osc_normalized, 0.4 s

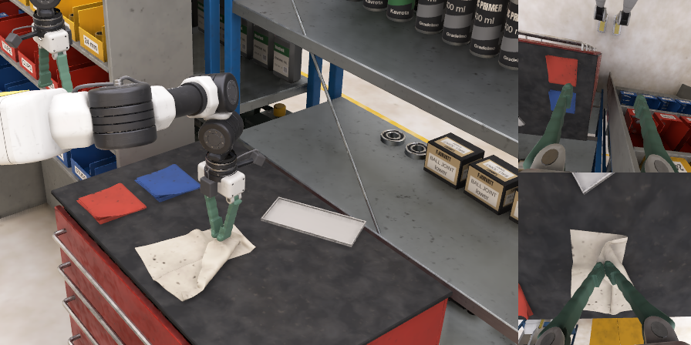R 574 -468 44, -1 0 -100, 14 -99 0, 1. L 434 -2 227, 0 0 -100, 0 100 0, 124. Camera -195 -1588 1043, 52 67 -53, 80 -60 2

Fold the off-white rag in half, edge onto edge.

[0.049, -0.170, 0.139, 0.001, 0.001, 0.129, 1.00, 0.000, 0.000, 0.000, 0.000, 0.000, 0.000, -1.00]
